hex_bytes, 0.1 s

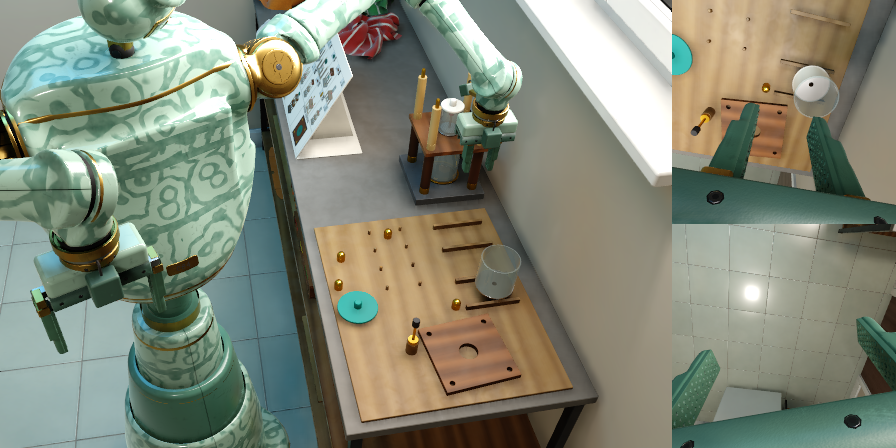R -247 697 535, 0 100 -1, 85 0 53, 110. L 323 957 1155, 0 100 0, 98 0 17, 40. Base. Camera 1314, 2 70 71, 100 -3 0

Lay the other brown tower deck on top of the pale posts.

800800800800800800000800800800800800800A358407E67FE
